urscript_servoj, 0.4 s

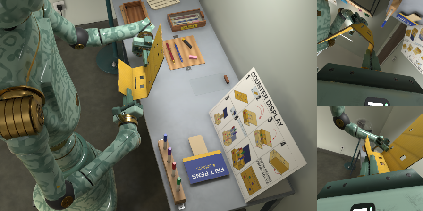R joints 4 23 -34 104 123 -54 67, 335 23 207, 13 99 1, 78 -11 62, 3. L joints 23 14 -1 73 148 -123 -29, 432 134 231, -11 -99 1, 96 -11 -26, 3. Torso joints 438. Base. Camera 300 -778 1268, 11 56 -82, 98 -19 0
servoj([0.0743, 0.3947, -0.5928, 1.8100, 2.1515, -0.9422, 1.1771]) # right
rq_move(248) # right
servoj([0.3931, 0.2529, -0.0225, 1.2797, 2.5829, -2.1555, -0.5079]) # left
rq_move(249) # left
set_torso([0.438])
set_base([0.000, 0.000, 0.0000])

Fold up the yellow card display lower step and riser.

servoj([0.0364, 0.3896, -0.5773, 1.8218, 2.1286, -0.9566, 1.0727]) # right
rq_move(198) # right
servoj([0.3810, 0.2696, -0.0442, 1.2663, 2.5890, -2.1389, -0.4578]) # left
rq_move(255) # left
